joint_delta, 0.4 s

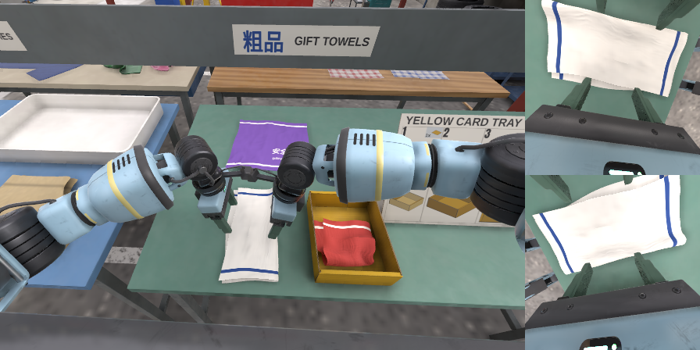R joints 99 18 -105 91 84 -62 -13, 462 -11 867, 1 19 -98, 100 -5 0, 75. L joints 70 30 -66 96 -113 86 145, 471 105 867, -1 -22 -97, -100 4 0, 74. Torso joints 478. Base. Camera 142 4 1397, 66 3 -75, 5 -100 0

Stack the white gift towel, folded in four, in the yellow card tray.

R456475494441487527440500 L465479487469463455517503 B500500500
